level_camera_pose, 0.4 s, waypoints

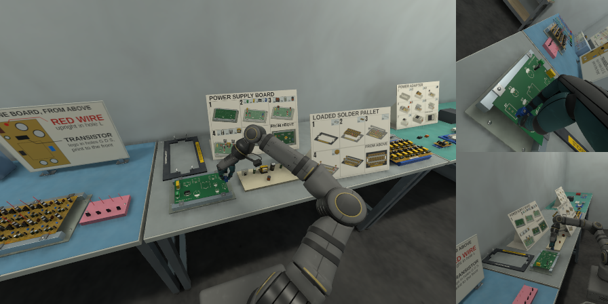R -9 462 447, -1 100 5, -98 0 -20, 2, tips 13 28 105, 13 48 106, 6 37 54. Base. Camera 528, 0 60 80, 100 0 0
R498615362499600505402500480002t500500500i500500500m500500500 B500500500

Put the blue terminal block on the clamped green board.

R496619359500600500403500474000t501507498i502492498
